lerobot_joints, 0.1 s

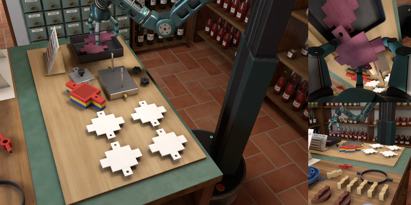R joints 7 33 91 -17 -88 -157, 585 -97 156, 0 1 -100, -81 58 1, 107, tips 0 -60 153, 58 33 152, -51 29 153. Torso joints 742. Base. Camera 363 1169 856, -3 -76 -65, -100 -1 6
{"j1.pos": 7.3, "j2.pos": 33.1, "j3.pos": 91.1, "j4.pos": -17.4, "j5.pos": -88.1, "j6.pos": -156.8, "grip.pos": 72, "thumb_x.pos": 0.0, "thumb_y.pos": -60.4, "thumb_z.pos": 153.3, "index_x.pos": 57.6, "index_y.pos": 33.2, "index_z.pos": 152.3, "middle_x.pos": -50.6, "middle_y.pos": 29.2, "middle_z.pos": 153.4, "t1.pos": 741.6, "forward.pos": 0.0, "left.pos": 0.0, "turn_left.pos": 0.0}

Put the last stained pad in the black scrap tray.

{"j1.pos": 12.3, "j2.pos": 36.7, "j3.pos": 79.7, "j4.pos": -14.8, "j5.pos": -79.1, "j6.pos": -158.7, "grip.pos": 62, "thumb_x.pos": 0.0, "thumb_y.pos": -55.5, "thumb_z.pos": 153.3, "index_x.pos": 44.1, "index_y.pos": 25.5, "index_z.pos": 153.3, "middle_x.pos": -43.6, "middle_y.pos": 21.7, "middle_z.pos": 153.4, "t1.pos": 741.6, "forward.pos": 0.0, "left.pos": 0.0, "turn_left.pos": 0.0}
